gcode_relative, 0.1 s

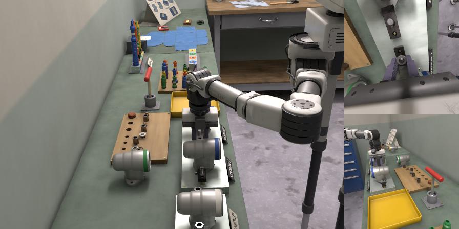R 582 62 69, 0 0 -100, -100 0 0, 25. Base. Camera 600 1145 746, 6 -88 -46, -100 -4 -5

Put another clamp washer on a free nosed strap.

G91 G1 X-0.1 Y0.0 Z-2.1 A0.0 B0.0 C0.0 S0.0
